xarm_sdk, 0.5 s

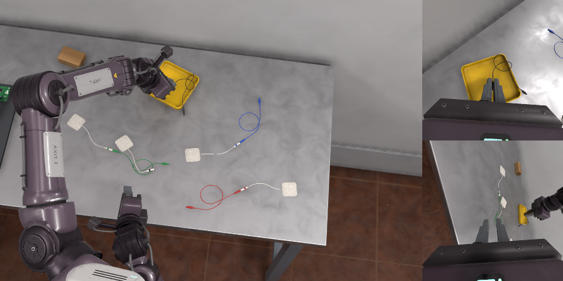R 300 304 61, 45 68 -58, 54 31 78, 16. L 606 485 37, 52 -6 -85, -11 -99 0, 3. Camera 62 -177 1634, 29 26 -92, 74 -67 4
right.set_servo_cartesian([299.9, 303.9, 60.7, 126.7, -13.4, 136.9])
right.set_gripper_position(122)
left.set_servo_cartesian([606.0, 484.9, 36.8, 179.9, -31.7, -6.1])
left.set_gripper_position(27)

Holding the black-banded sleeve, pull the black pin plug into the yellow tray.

right.set_servo_cartesian([300.2, 304.1, 60.6, 126.7, -13.4, 136.9])
left.set_servo_cartesian([607.4, 484.7, 23.1, 180.4, -31.7, -4.9])
left.set_gripper_position(120)
